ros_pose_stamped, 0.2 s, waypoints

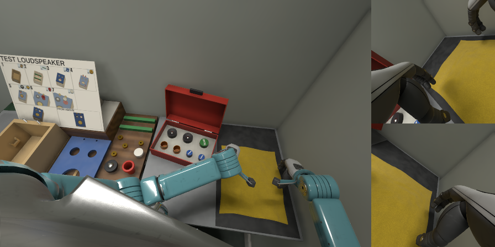R 468 -222 71, -1 0 -100, 100 0 -1, 65, tips 15 7 124, 21 87 126, 4 87 125. L 429 -15 93, 0 0 -100, -100 3 0, 65, tips 16 -7 124, 22 -87 125, 4 -86 125. Base. Head 24 53. Camera 105 29 719, 56 24 -79, 40 -92 0
right_pose: {position: {x: 0.4682, y: -0.2218, z: 0.0707}, orientation: {x: -0.709, y: -0.705, z: 0.001, w: 0.005}}
right_gripper: {position: 0.0650}
right_thumb: {thumb_x: 0.0152, thumb_y: 0.0071, thumb_z: 0.1244}
right_index: {index_x: 0.0211, index_y: 0.0871, index_z: 0.1256}
right_middle: {middle_x: 0.0041, middle_y: 0.0869, middle_z: 0.1251}
left_pose: {position: {x: 0.4295, y: -0.0154, z: 0.0931}, orientation: {x: 0.695, y: -0.719, z: -0.001, w: 0.002}}
left_gripper: {position: 0.0647}
left_thumb: {thumb_x: 0.0156, thumb_y: -0.0069, thumb_z: 0.1240}
left_index: {index_x: 0.0215, index_y: -0.0868, index_z: 0.1253}
left_middle: {middle_x: 0.0041, middle_y: -0.0864, middle_z: 0.1246}
base: {forward: 0.0000, left: 0.0000, turn_left: 0.000}
head: {pan: 0.413, tilt: 0.919}

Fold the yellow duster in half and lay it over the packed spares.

right_pose: {position: {x: 0.4685, y: -0.2225, z: 0.0412}, orientation: {x: -0.708, y: -0.706, z: 0.001, w: 0.005}}
right_gripper: {position: 0.0652}
right_thumb: {thumb_x: 0.0154, thumb_y: 0.0071, thumb_z: 0.1244}
right_index: {index_x: 0.0210, index_y: 0.0870, index_z: 0.1257}
left_pose: {position: {x: 0.4207, y: -0.0295, z: 0.0740}, orientation: {x: 0.734, y: -0.679, z: -0.001, w: 0.002}}
left_gripper: {position: 0.0646}
left_thumb: {thumb_x: 0.0156, thumb_y: -0.0068, thumb_z: 0.1240}
left_index: {index_x: 0.0215, index_y: -0.0870, index_z: 0.1253}
left_middle: {middle_x: 0.0041, middle_y: -0.0859, middle_z: 0.1246}
base: {forward: 0.0000, left: 0.0001, turn_left: 0.000}
head: {pan: 0.411, tilt: 0.919}
